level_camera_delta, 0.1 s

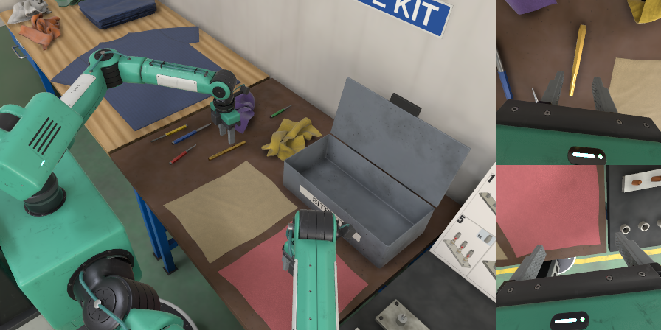R 113 857 463, 0 100 0, 62 0 -78, 110. L -89 935 1054, 0 100 0, 56 0 -83, 45. Base. Camera 1012, -1 71 70, 100 2 0

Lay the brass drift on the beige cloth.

R500500500500500500500 L500506500500500500500 B500500500
